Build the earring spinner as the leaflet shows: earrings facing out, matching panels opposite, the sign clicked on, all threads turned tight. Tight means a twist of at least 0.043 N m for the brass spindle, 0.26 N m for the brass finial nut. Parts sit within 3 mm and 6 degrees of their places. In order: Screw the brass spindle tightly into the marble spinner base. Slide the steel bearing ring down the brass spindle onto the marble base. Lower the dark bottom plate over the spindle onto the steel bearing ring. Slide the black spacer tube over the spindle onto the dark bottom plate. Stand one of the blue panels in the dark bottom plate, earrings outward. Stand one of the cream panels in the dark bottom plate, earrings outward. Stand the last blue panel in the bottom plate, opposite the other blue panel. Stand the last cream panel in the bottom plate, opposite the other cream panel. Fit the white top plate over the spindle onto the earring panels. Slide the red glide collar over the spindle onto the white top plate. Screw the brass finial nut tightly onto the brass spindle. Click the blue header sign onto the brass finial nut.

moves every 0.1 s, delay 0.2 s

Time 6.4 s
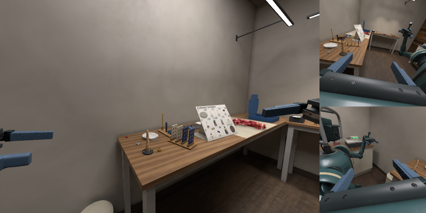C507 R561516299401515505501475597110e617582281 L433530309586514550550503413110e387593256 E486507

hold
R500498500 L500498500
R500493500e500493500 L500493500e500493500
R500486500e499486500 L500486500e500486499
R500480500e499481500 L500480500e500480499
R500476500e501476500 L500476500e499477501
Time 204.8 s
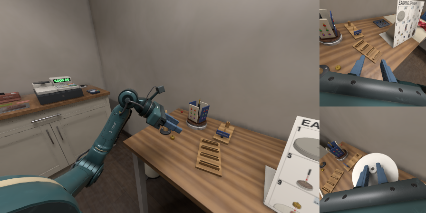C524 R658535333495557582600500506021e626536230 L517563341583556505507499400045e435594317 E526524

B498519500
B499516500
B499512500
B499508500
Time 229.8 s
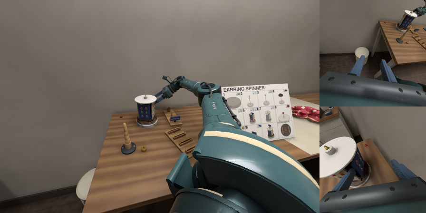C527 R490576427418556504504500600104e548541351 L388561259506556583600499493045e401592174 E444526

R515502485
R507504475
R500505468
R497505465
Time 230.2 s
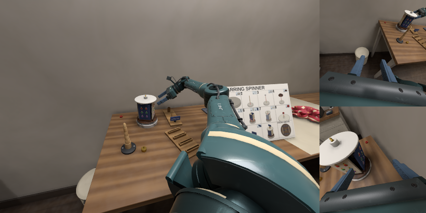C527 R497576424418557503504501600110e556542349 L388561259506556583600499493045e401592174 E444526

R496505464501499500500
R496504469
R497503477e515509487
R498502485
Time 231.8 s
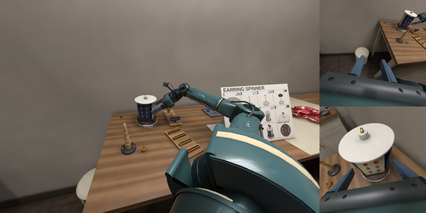C527 R489580402418557511514501599110e577555336 L388562259506556583600499493045e401593174 E444526

R496489501
R498491501
R498494500
R499497500
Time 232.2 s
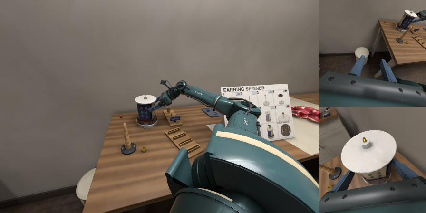C527 R486576403418557511514501599110e575553337 L388562259506556583600499493045e401593174 E444526

hold
hold
R500500500500501500482
hold
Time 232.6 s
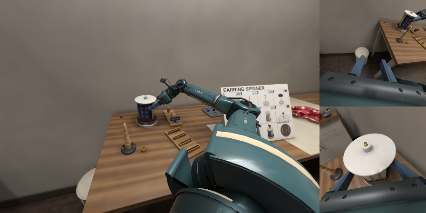C527 R485574403418557511514501599110e575553338 L388562259506556583600499493045e401593174 E444526

R500500500500500500500
hold
hold
hold
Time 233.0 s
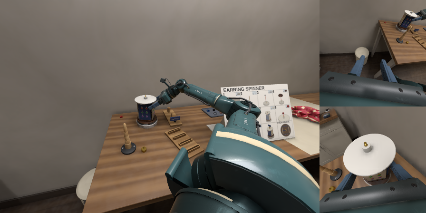C527 R485574403418557511514501599092e575553338 L388562259506556583600499493045e401593174 E444526

R500500500500500500512
hold
hold
hold
hold
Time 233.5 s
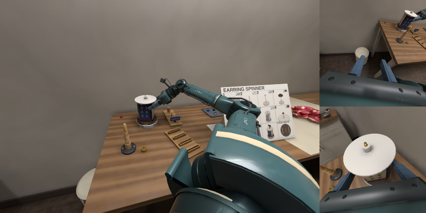C527 R485574403419557511514501599104e575553338 L388562259506556583600499493045e401593174 E444526

hold
R503500499
R507500499
R511499499
R514496498
R514490497
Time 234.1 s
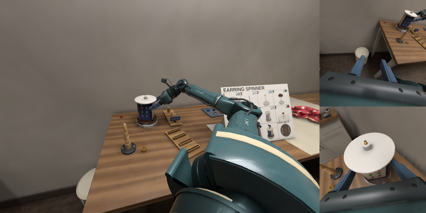C527 R487574402419557511514501599104e576553337 L388562259506556583600499493045e401593174 E444526

R511482498
R504475500
R496471501500499500460
R485474502500497500460
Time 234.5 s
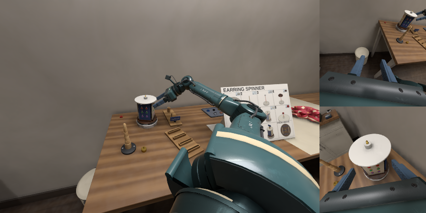C527 R493569402418557511514501599104e578555335 L388562259506556583600499493045e401593174 E444526

R477480504501495499460
R472490505501495499462
R472498504500496500500
R478504502
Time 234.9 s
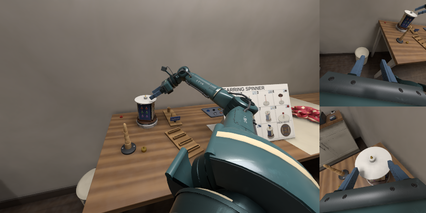C527 R485558403418557507509500600079e572550340 L388562259506556583600499493045e401593174 E444526

R485507501
R492506501501500500500
R495504501
hold
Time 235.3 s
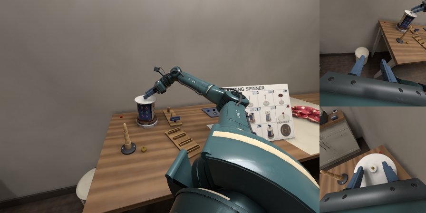C527 R477560404418557505506500600054e567546344 L388562259506556583600499493045e401593174 E444526

hold
hold
R500502499499500501491
R500503499498499501460
R501502500499499501460
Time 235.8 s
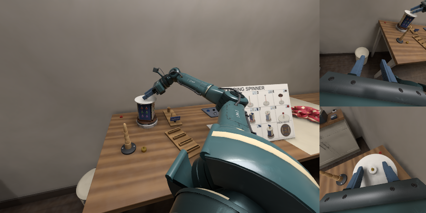C527 R476561404418557505506500600054e566546344 L388562259506556583600499493045e401593174 E444526

R500500500500500500460
R500500499500500500466
hold
hold
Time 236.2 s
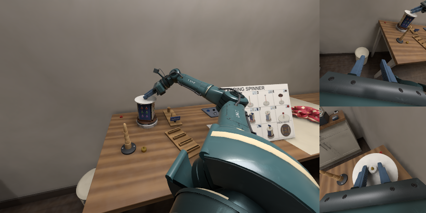C527 R476562404418556504506501600025e566546344 L388562259506556583600499493045e401593174 E444526

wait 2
R500499500
R500498500500501500500
R500497500500503500500
R500497501500505501500
R500498501500509501500
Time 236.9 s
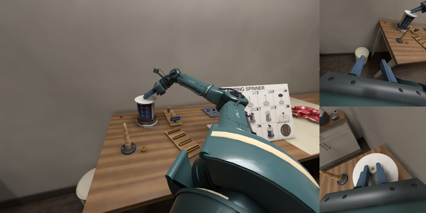C527 R476561403418557504506501600021e566546344 L388562259506556583600499493045e401593174 E444526

R500499501500512500500
R500499500501512500500
R500499500501511500500
R500500500500508500500
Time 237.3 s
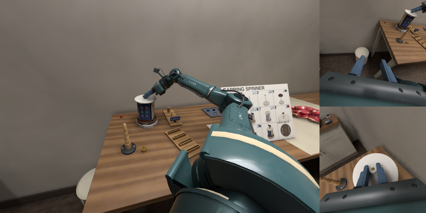C527 R476561404419556514519502598021e569548342 L388562259506556583600499493045e401593174 E444526

R500502500500504500500
R500504500
R500505500
R500504500
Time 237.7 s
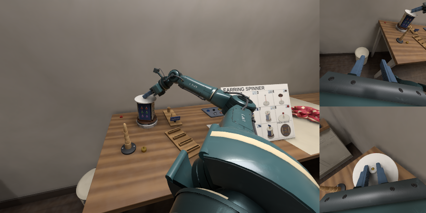C527 R476561404421556525530501595021e571549340 L388562259506556583600499493045e401593174 E444526

R500504500
hold
hold
R500503500
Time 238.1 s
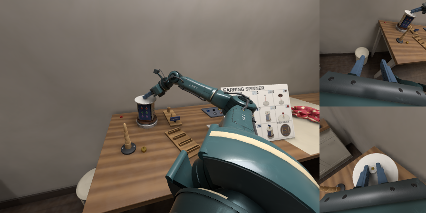C527 R476562404421556525531501595021e572549340 L388562259506556583600499493045e401593174 E444526

R500501500
R500499501499501500500
R500497501
R500496500500503500500
R500496500501505500500
R500499500501504500500
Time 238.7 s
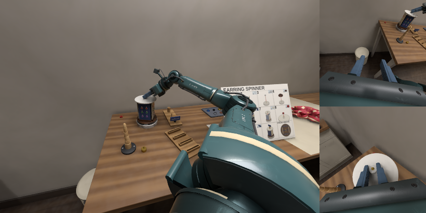C527 R476561404421556525532502595021e572549340 L388562259506556583600499493045e401593174 E444526

R500502500
R500504500
R500505500
R500504500e500503499
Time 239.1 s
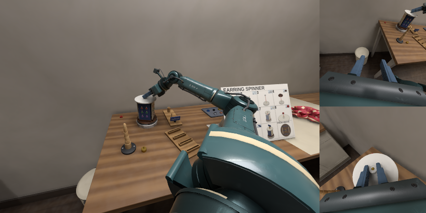C527 R476561404423556529536501593021e572549340 L388562259506556583600499493045e401593174 E444526

R500504500e499503500
Re500503499
hold
hold
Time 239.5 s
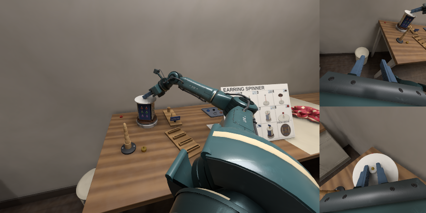C527 R476561404422556530536501593021e572550340 L388562259506556583600499493045e401592175 E444526

hold
R500503500
R500502500
R500499500
R500497500
R500497500500497500500
R500497500500494500500
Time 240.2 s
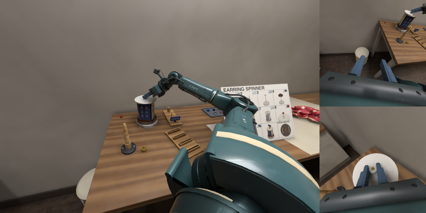C527 R476561404423556529536501593021e572550340 L388562259506556583600499493045e401592174 E444526

R500498500500493500500
R500499499500493500500
R500501500500495500500
R500503500
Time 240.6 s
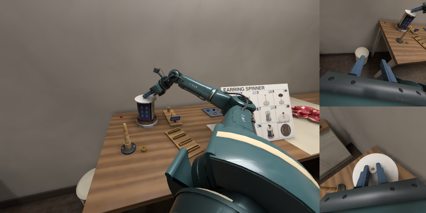C527 R476560404421556524529501596021e571549341 L388562259506556583600499493045e401592174 E444526

R500504500
R500504500
R500504500
R500504500
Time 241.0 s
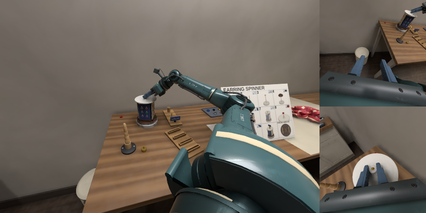C527 R476561404420556520525501597021e571549341 L388562259506556583600499493045e401592174 E444526

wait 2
R500503500
R500501500
R500499500
R500497500500501499500
R500496501500505500500
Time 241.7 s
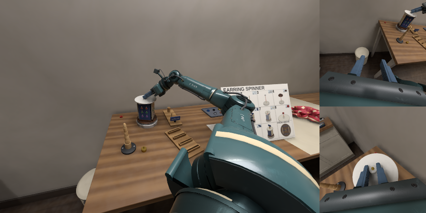C527 R476561404420556520525501597021e571549341 L388562259506556583600499493045e401592174 E444526

R500496501500508501500
R500498500500510501500
R500499500500510500500
R500500500500507500500
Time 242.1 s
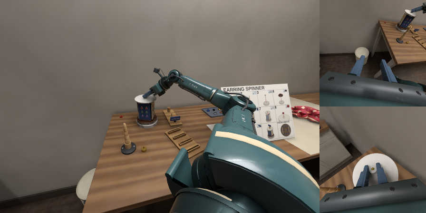C527 R476560404422556527533501594021e571549340 L388562259506556583600499493045e401592174 E444526

R500502500500504500500
R500504500
R500505500
R500504500
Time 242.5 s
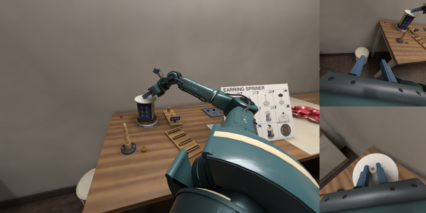C527 R476561404425556534542501591021e573550339 L388562259506556583600499493045e401592174 E444526

R500503500
hold
hold
hold
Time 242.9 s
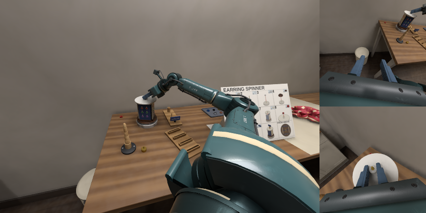C527 R476563404425556534542501591021e573550339 L388562259506556583600499493045e401592174 E444526

R500501500
R500502500500499500500
R500503500500496500500
R500502500500493500500
R500502499500489499500
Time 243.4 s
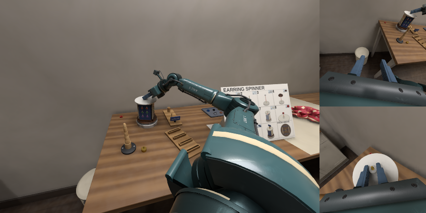C527 R476563404425556534542501591021e573550339 L388562259506556583600499493045e401592174 E444526

R500503499500486499500
R500503499499485499500
R500503499499485499500
R500502500500488500500
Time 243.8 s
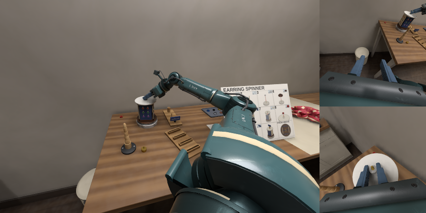C527 R476563404420556522527501596021e571549341 L388562259506556583600499493045e401592175 E444526

R500502500500492500500
hold
R500502500500499499500
R500502500
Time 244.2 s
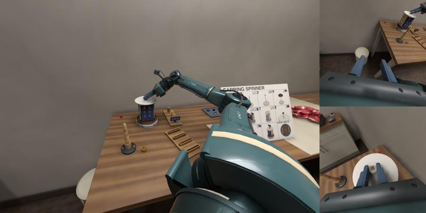C527 R476563404417555507510501600021e568547343 L388562259506556583600499493045e401592174 E444526

hold
R500502500500500500515
hold
hold
hold
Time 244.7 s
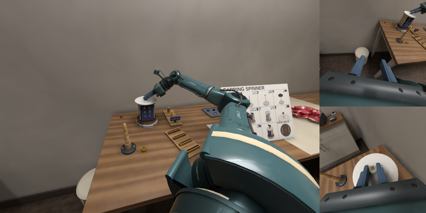C527 R476563404417556507509501600023e568547343 L388562259506556583600499493045e401592174 E444526

hold
hold
R502498500
R506496500500500499500
R511493499
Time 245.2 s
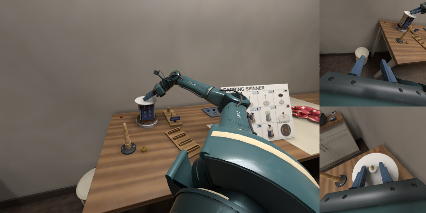C527 R476563404417556507509501600036e568547343 L388562259506556583600499493045e401592174 E444526

R515489499500501500507
R516481499500502500500
R515473500499504500500
R510464501499507499500
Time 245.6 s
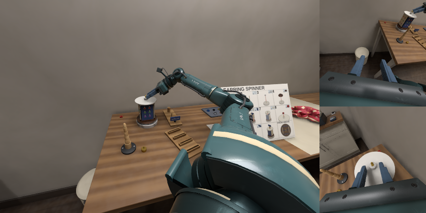C527 R482559403418556508510501599040e570548342 L388562259506556583600499493045e401592174 E444526

R505459502499510498500
R497458503499511499500
R489462504499512499500
R477472507499513498500
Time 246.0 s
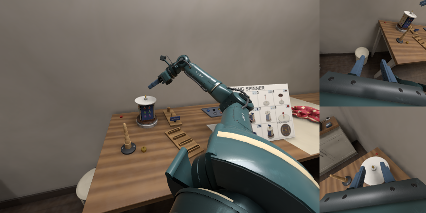C527 R485543404420558516521502598043e569547342 L388562259506556583600499493045e401592174 E444526

R467483508499513498500
R458493510499513499500e475478510
R453498511500513499500
R451499511500513499500
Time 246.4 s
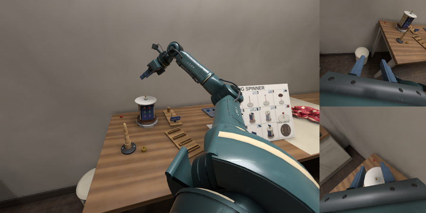C527 R474533407426560529540504592043e561540346 L388562259506556583600499493045e401592174 E444526

R450502511499512499500
R451501512499512499500
R452501511499513499500
R453503510499513499500
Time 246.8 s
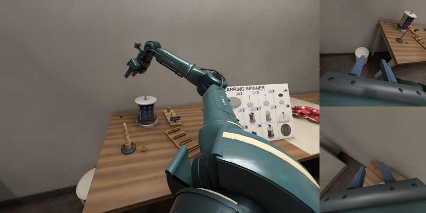C527 R452532412434562542556504583043e547530350 L388561259506556582600499493045e401592174 E444526

R456506510500513499500
R466515509500513498500
R477526507499513498500e472496497
R488538505499513499500
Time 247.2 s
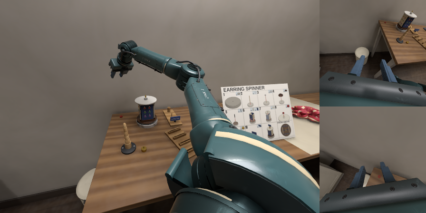C527 R433534416445565553571504570043e526523351 L388561259506556583600499493045e401592174 E444526

R496545502499512499500
R501550501499512499500
R503551501499512499500
R503551501498512499500
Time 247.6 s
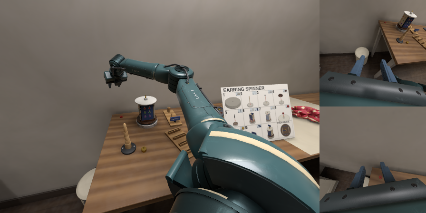C527 R428552418458567561584503555043e517524350 L388562259506556583600499493045e401593174 E444526

R502551501498513499500
R502551500499513499500e484513500
R502550500499512498500e482512498
R503545500499511498500
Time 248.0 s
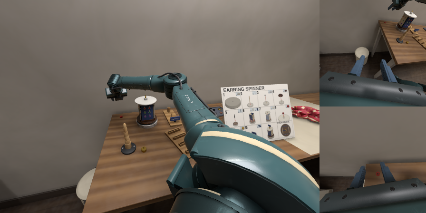C527 R429575418471569567593502538043e514531351 L388562259506556583600499493045e401593174 E444526

R502538500499510499500
R501527500499507500500
R501516500500504500500
R501507500
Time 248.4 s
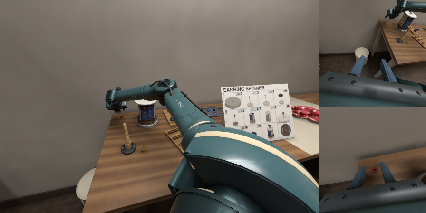C527 R430593418484570569597500522043e506537351 L388562259506556582600499493045e401592174 E444526

hold
hold
hold
R499504501
R498509502
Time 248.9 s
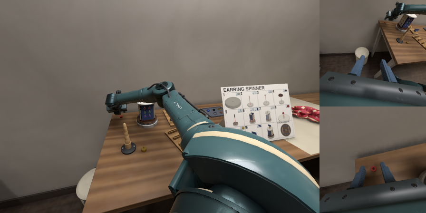C527 R430596418486570570598500520043e504539350 L388562259506556583600499493045e401592174 E444526

R497514503
R497517504
R497517505
R498514505
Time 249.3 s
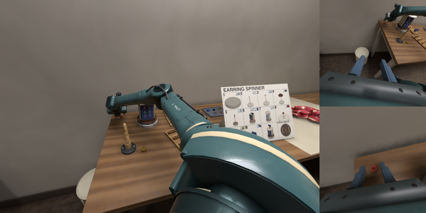C527 R429601420485570570598500520043e502542350 L388562259506556583600499493045e401592174 E444526

R499509503
R500506502
R500503501
hold
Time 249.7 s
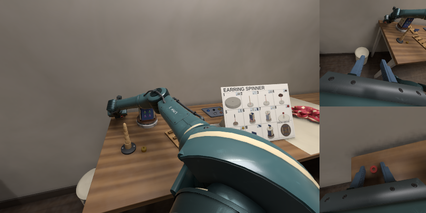C527 R429606421485570570598500520043e499545349 L388562259506556583600499493045e401592175 E444526

hold
hold
R500502501499500499460
R500502501499500499460
R501502501500500500460
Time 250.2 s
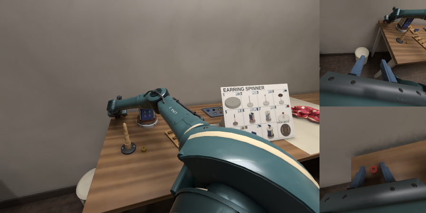C527 R428606421485570570598501520043e499545349 L388562259506556583600499493045e401592175 E444526

hold
hold
hold
R501501500
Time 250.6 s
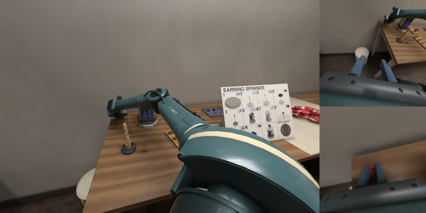C527 R428606422485570569598501520020e499545349 L388562259506556583600499493045e401592175 E444526

R501498500
R501494500
R501485500
R501476500
R503466499
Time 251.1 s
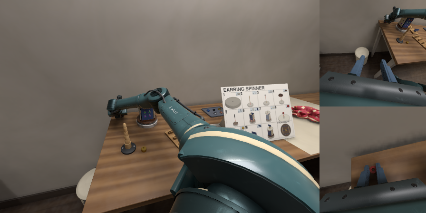C527 R429605421485571569598501520019e500544349 L388562259506556583600499493045e401592174 E444526

R505459498
R507453497e512475501
R508450497
R509448497501501500500
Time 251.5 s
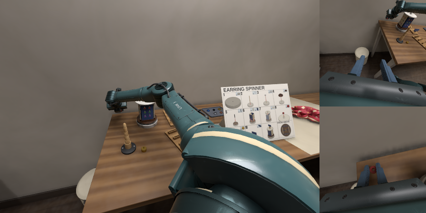C527 R430588421485571569598501521019e506535350 L388562259506556583600499493045e401592174 E444526

R509449496
R511452495
R516457494
R524468491
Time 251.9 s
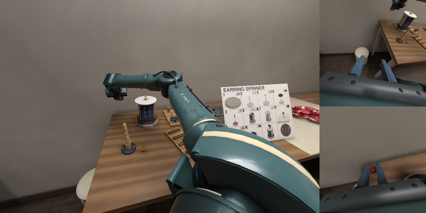C527 R434566419485570570598501520019e512526350 L388562259506556583600499493045e401592174 E444526

R532479487
R540490483
R544497481e550504500
R543501482e546507498
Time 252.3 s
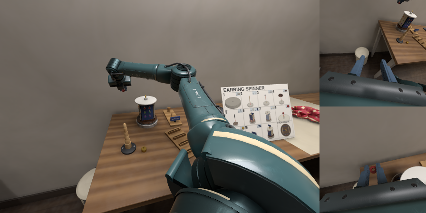C527 R444554415485570570598501520019e522523350 L388562259506556583600499493045e401592174 E444526

R537501484
R527501489
R517501494
R508501497501500499500
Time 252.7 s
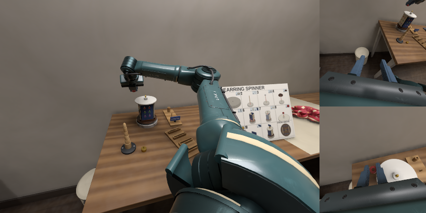C527 R462553407485570570598501520019e542526350 L388561259506556583600499493045e401592174 E444526

R502501499
R500501500500501500500
hold
hold
